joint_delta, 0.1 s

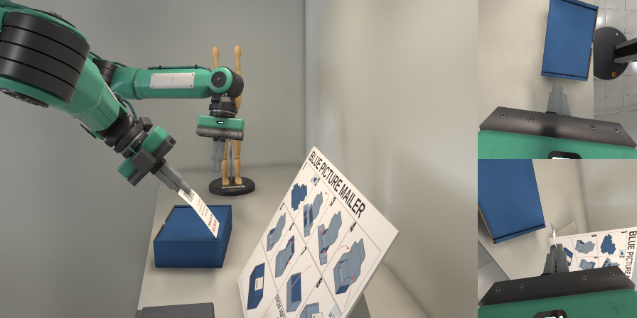R joints 75 16 -111 105 24 -82 20, 578 2 949, 69 -3 -72, 72 -4 69, 0. L joints 46 36 -48 75 75 -91 -71, 633 263 920, -15 -33 -93, -99 13 11, 0. Torso joints 779. Base. Camera 686 -1003 1266, 0 97 -25, 100 -1 -3

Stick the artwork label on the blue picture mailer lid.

R488421507433510481512501 L500500500500500500500501 B500500500
